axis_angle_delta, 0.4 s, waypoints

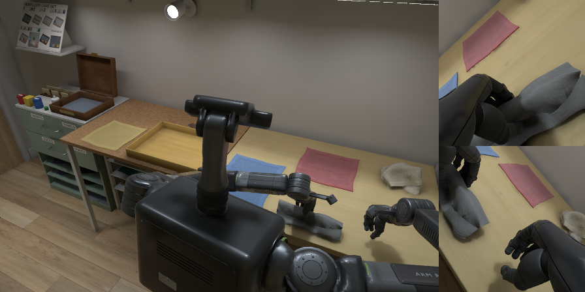R 513 -314 823, -3 4 -100, 85 53 0, 18, tips 15 30 124, 21 63 125, 4 63 126, -13 64 122, -27 66 109. L 506 -104 786, -4 -6 -100, -100 -2 4, 22, tips 15 -29 124, 21 -65 125, 4 -66 125, -12 -66 122, -27 -62 109. Base. Camera -337 -272 1602, 71 46 -54, 54 -84 -1

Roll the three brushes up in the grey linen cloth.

right position: 0.0 0.0 0.0; gripper: 1.9; thumb: 0.0 0.0 0.0; index: 0.0 0.0 0.0; middle: 0.0 0.0 0.0; ring: 0.0 -0.1 0.0; little: -0.1 0.0 0.0
left position: 0.4 0.0 2.6; rotation: 0.03 0.95 0.31 1.0; thumb: 0.0 0.0 0.0; index: 0.0 0.0 0.0; middle: 0.0 0.1 0.0; ring: 0.0 0.1 0.0; little: 0.0 -0.1 0.0
base: 0.0 0.0 0.0
